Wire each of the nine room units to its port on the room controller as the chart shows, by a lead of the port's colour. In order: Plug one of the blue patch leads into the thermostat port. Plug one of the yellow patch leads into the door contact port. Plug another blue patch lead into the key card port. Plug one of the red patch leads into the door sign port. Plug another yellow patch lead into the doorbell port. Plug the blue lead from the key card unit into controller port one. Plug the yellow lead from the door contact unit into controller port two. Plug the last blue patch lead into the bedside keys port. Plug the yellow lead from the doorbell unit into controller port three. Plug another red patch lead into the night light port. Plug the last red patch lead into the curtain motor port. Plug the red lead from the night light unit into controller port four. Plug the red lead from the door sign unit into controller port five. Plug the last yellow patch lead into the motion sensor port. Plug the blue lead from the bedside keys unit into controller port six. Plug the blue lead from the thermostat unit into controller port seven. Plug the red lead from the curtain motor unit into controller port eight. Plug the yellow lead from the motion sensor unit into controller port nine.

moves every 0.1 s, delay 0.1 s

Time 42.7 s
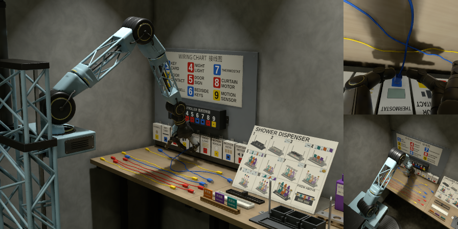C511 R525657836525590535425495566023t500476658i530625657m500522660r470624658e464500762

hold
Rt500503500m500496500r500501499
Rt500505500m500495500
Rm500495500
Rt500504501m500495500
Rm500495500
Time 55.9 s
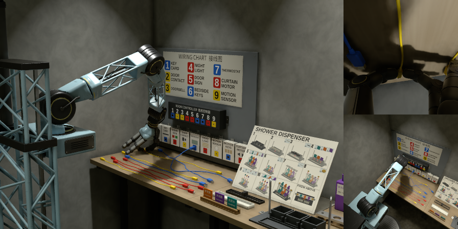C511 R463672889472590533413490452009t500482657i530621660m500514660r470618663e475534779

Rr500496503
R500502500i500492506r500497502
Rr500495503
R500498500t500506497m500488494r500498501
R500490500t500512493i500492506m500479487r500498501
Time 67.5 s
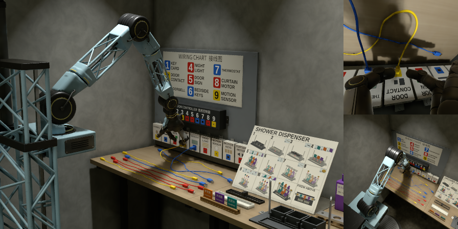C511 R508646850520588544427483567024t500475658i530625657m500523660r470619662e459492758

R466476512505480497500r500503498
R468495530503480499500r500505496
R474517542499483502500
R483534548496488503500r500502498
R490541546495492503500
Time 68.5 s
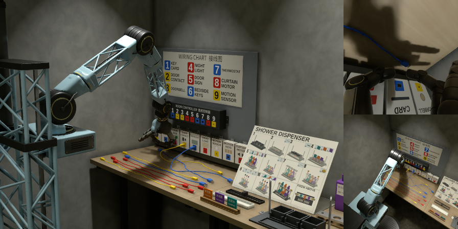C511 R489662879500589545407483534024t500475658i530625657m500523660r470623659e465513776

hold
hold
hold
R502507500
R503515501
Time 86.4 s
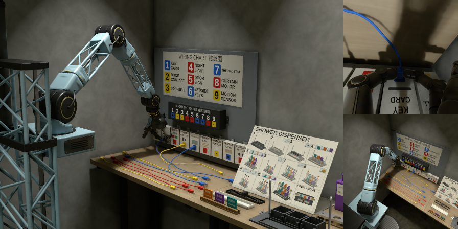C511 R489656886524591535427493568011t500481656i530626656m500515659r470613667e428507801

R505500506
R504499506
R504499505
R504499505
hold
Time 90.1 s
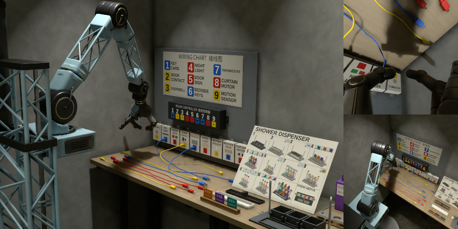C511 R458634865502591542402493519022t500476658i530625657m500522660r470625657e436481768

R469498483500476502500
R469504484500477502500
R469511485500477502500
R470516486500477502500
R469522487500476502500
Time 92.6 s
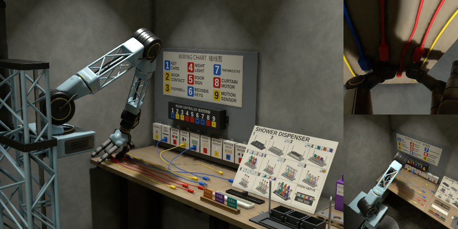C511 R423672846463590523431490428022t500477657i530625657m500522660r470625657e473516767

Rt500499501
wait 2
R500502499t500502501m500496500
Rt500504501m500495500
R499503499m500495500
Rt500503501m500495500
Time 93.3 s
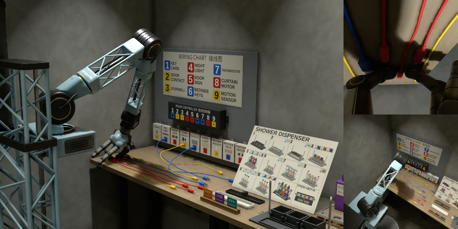C511 R423672846463590523431491428015t500480657i530625657m500518660r470625657e473516768

Rt500502501m500495500
R499502499t500502501m500498500
R499501499t500500499i500499501m500497498r500499501
R499494499t500505497i500495504m500488493r500496503
R500484499t500511493i500493506m500479486r500493506
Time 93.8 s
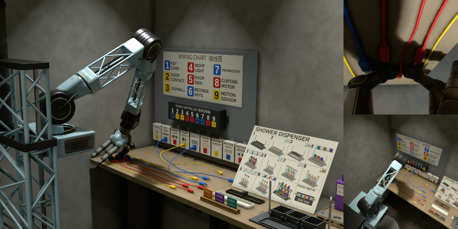C511 R423672846463590523431491428010t500481657i530623658m500514659r470623658e473515767

R504475500499503500500i500493506m500481488r500493506
R509471502499507500500t500509496i500492506m500486493r500492506
R518475504500513500500t500508497i500492506m500488494r500492506
R526481505500519501500t500510496i500492506m500485493r500492506
R530485505499522501500t500512494i500492505m500482490r500492505
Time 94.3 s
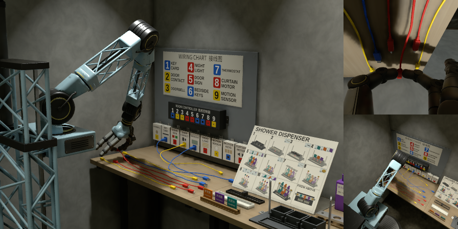C511 R430659848468590529419490442008t500482657i530612667m500513659r470612667e469504760

R532487505499523501500t500513493i500492505m500479488r500493504
R532488506500523501500t500514492i500494504m500477485
R532489506500524501500t500516490i500494504m500474483r500494503
R532491506500524501500i500496502r500494503
R531493506500523501500i500499500r500494503
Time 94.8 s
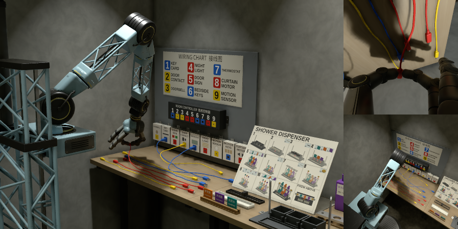C511 R448653851480590540403487482007t500482657i530601674m500513659r470601673e465497756

R532496506499523500500i500500499r500495502
R532498506499524500500i500498501r500496502
R531500507500524500500i500496502r500497501
R532502506500524500500
R532504506500524500500
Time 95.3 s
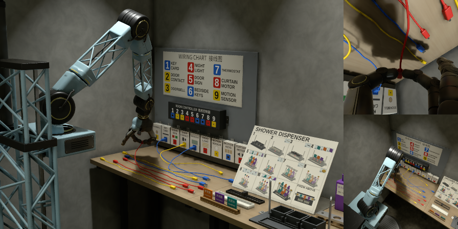C511 R465652854497590544404485525007t500482657i530598675m500513659r470595676e458493761

R532506506500523500500i500498501m500475484
R532507505500523500500
R531507506500522500500
R528506507500520500500
R525506506500517500500
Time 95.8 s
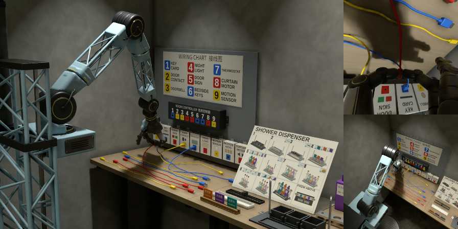C511 R484656858514590542425482564007t500482657i530596676m500513659r470595676e451495772

R521504507500512499500
R516502508500506499500
R509500506500502499500
R503500502t500515491i500499500m500477485r500499501
Rt500512494i500497501m500482490r500496502
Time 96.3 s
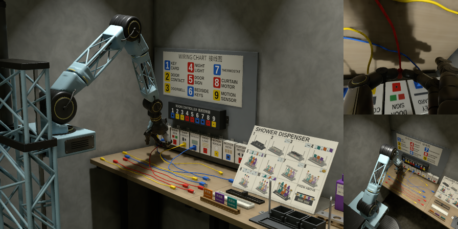C511 R490656861518590541430483570007t500482657i530596676m500513659r470595676e448497777

Rt500508496i500496502m500487494r500494502
Rt500507496i500496501m500489495r500497501
Ri500508496r500509496
Ri500517491r500517492
Rt500507496i500517491r500517491
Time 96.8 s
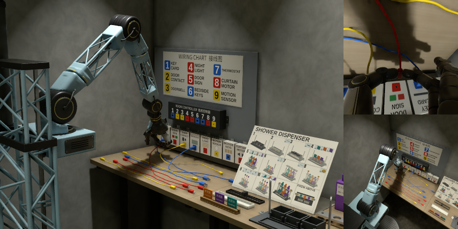C511 R489657861518589541430483570008t500482657i530604672m500513660r470602673e448497777

Ri500516490r500516490
Ri500516489r500516489
Ri500515488r500514489
Rr500511491
Ri500505495r500507494
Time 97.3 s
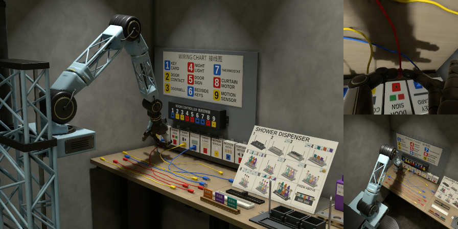C511 R489657860518589541430483569008t500482657i530624657m500513660r470622659e448497777

hold
hold
R506499504
R512499509
R515499512501500500500
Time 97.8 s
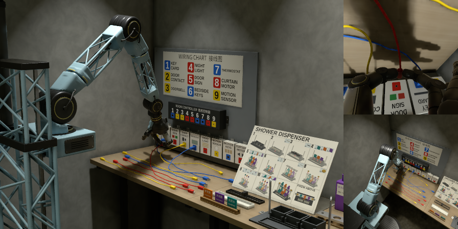C511 R492656862518590541430483570008t500482657i530626655m500513660r470626656e449498778

R516499513
R516498512501500499500
R515498512
R512499509
R508500506
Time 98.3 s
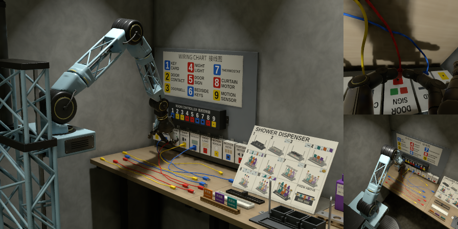C511 R500656869519589542430483569008t500482657i530626655m500513660r470626656e451502780

R504500504501501499500
R502500503502502498500
R501499503500502500500e493501506
R502498503498500502500e491501508
R502498503e497501504
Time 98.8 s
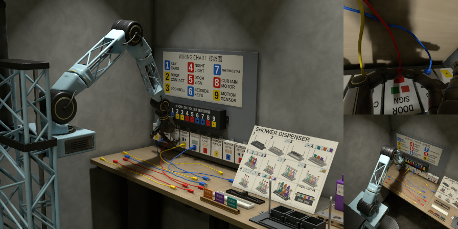C511 R501656870519589541431483571008t500481657i530626655m500513660r470626656e449503782

R503499502501498499500e504501498
Re505502498
hold
hold
hold
R502501503
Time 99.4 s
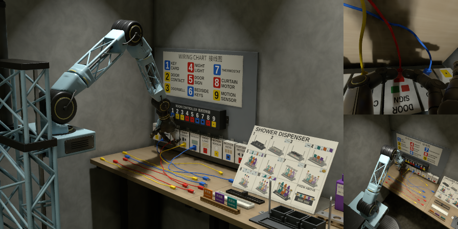C511 R501656870519589542430483569008t500481657i530626655m500513660r470626656e450503781

R502502504
R503502504
R504501504
R504501505
R504501505
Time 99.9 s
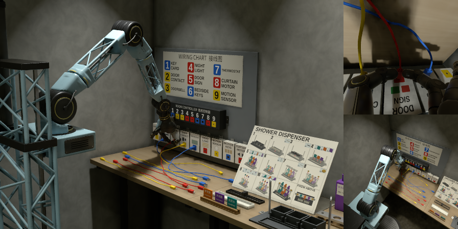C511 R502656870520589542430483569008t500481656i530626655m500513659r470626656e450503782

R505501506
R504501504
R505501505
R506502505
R505502505
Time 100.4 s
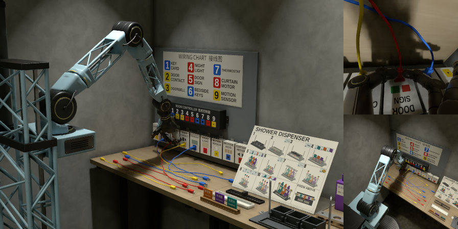C511 R503656871520589542430483569008t500482656i530626655m500513659r470627655e451504782

R504501505
hold
Rr500499501
R502500503
R501499501r500498502
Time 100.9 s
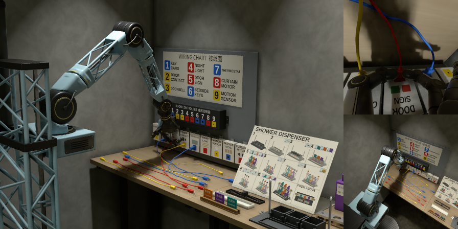C511 R503656871520588542430483569008t500481656i530626655m500513659r470626655e451504782

R500499500r500498502
R500499500
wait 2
Rt500504498m500494497r500500499
Rt500500499m500499500r500500499
Rt500499500m500501500r500501500
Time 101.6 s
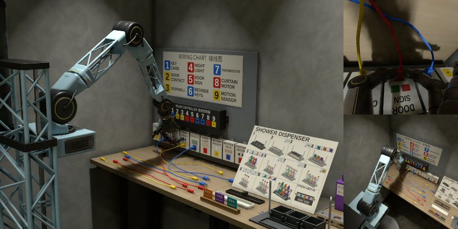C511 R503656871520589542430483569009t500481656i530626655m500513660r470625656e451504782

Rr500499501
Rt500499500m500501500
Rt500499500
R500500500t500495500m500505500r500498502
Rt500493501i500499501m500508500
Rm500506500
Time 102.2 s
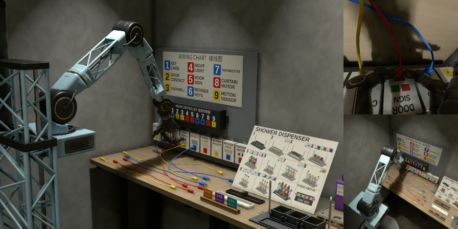C511 R503656871519589542430483569020t500476657i530626655m500519660r470625656e451504782

R500500500t500498501r500498502
Rt500501501i500499501
hold
Rr500499501
Rt500501500
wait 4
R495494495
R490488489499499500500
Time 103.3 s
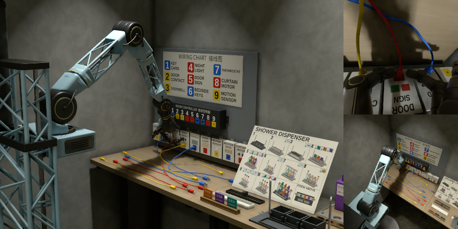C511 R502655871519589542430483569023t500475658i530625657m500522660r470624657e450503781

R485481482499494500500
R483478478499488500500r500501500
R484480479500483500500
R483484483500479500500
R480492490499477500500
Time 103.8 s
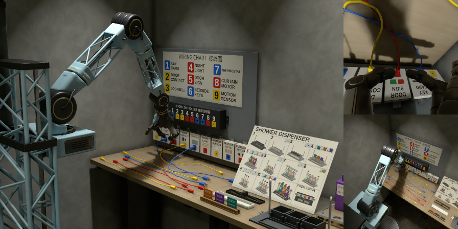C511 R493645861511589545415484551023t500475658i530625657m500522660r470624657e455493765

R476497497499476500500
R472501502499476500500
R470503504500476500500
R467506507500476500500
R466507509500477500500
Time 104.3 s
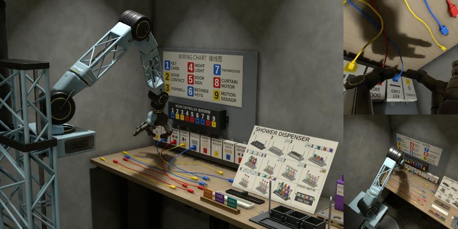C511 R480646861494590544402487515023t500475658i530625657m500522660r470624658e463496758

R465509510500477500500
R464509510500477500500
R464510511500477500500
R463510513500477500500
R463511513501477500500e504518516
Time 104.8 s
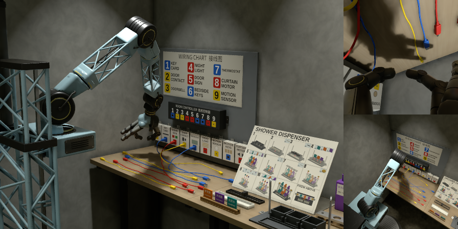C511 R460651866478590538405488472023t500475658i530625657m500522660r470624658e468505762

R463511512501477500500e502517518
R463511512500477499500e502519519
R465510512500478499500e501519519
R468512511501480500500e500519519
R473513509501483500500e504522515
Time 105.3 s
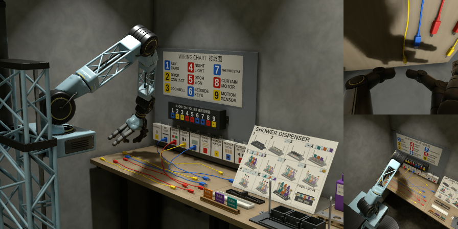C511 R441656873466590526424490435023t500475658i530625657m500522660r470624658e468514773

R482515506500490500500e508522509
R492516502500496500500e508519506
R497510501
hold
R500500500500500500500
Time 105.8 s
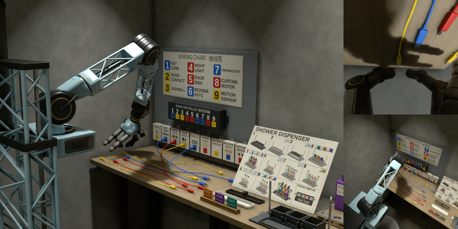C511 R434663875463590522434490426023t500475658i530625657m500522660r470624658e471522776

hold
R501501499
R503504498500498500500
R505509496500496500500
R505513495500495500500e512516496
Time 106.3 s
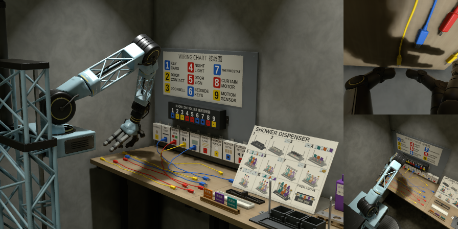C511 R435664874462590521435490424023t500475658i530625657m500522660r470624658e472524776

R505514495500495500500e514520495
R503513497e511517497
R501511499500499500500e505510500
R500509500
R500507500
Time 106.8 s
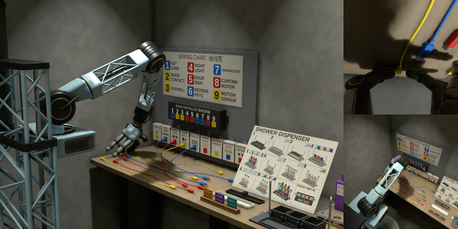C511 R436671873461590518440490421023t500475658i530625657m500522660r470624658e477532775

R500504500
R500503499
hold
R500502499
Rt500501501m500498500
Rt500504501m500495500
R500503499m500495500
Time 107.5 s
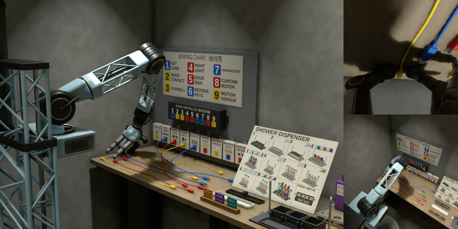C511 R437672873461590519440491421020t500477657i530625657m500520660r470624658e477532775

Rt500504501m500495500
Rt500503501m500495500
Rm500495500
Rt500503501m500495500
R499501499t500500499i500499501m500497498
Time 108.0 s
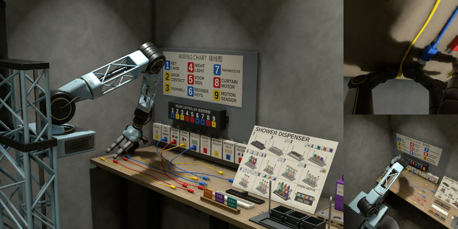C511 R437672873461590519440491421010t500481657i530625657m500514661r470624658e477532775

R499495499t500505497i500496504m500488493r500498502
R500486499t500512493i500493506m500480486r500494505
R502475501502502501500i500492506r500491508
R504471503504505502500t500510495i500492506m500486492r500491507
R508473505507509504500t500508497i500492506m500489495r500492506
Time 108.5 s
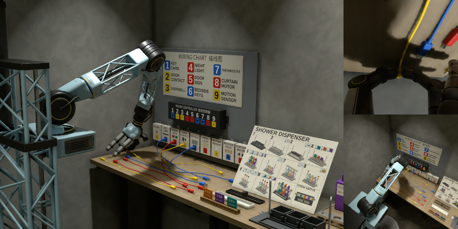C511 R437664873461589522437492423007t500482657i530616664m500512659r470615665e477526771

R511477507510513505500t500509496i500492505m500487494r500494505
R513481508513516505500i500492505
R514483509513518505500t500510495i500492505m500484491
R514486510509519507500t500512494i500492505m500481489r500497502
R514490509505520509500t500513492i500492505m500479487r500495503
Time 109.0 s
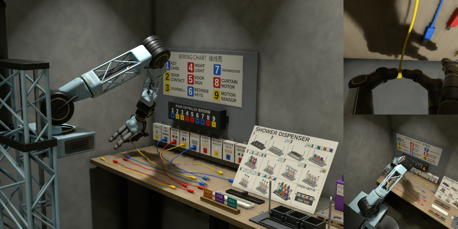C511 R444653879464579550418498443007t500482657i530603672m500512659r470608670e484524757

R512494508501521510500t500515491i500493504m500476485r500496502
R510497507499520511500t500517490m500474483
R509499507497519513500i500498501r500498501
R509500506496518514500i500499500r500496502
R508500506496518515500
